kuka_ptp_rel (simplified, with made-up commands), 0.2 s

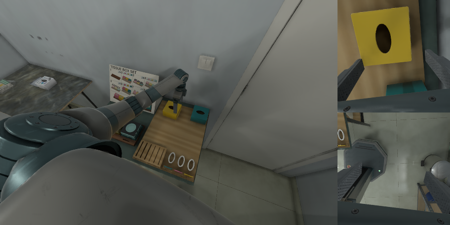R joints 105 69 -70 139 -59 107 -104, 352 -331 550, 0 0 -100, 0 -100 0, 128. L joints 39 24 -34 73 38 -97 122, 670 287 101, 0 0 -100, 99 17 0, 126. Torso joints 922. Base. Camera 119 36 837, 50 30 -81, 52 -86 0

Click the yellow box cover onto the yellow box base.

R: PTP_REL {A1 -0.15, A2 0.15, A3 -0.05, A4 -0.13, A5 -0.19, A6 0.01, A7 -0.31}
L: PTP_REL {A1 -1.19, A2 1.97, A3 -0.04, A4 1.31, A5 1.09, A6 0.68, A7 -0.75}
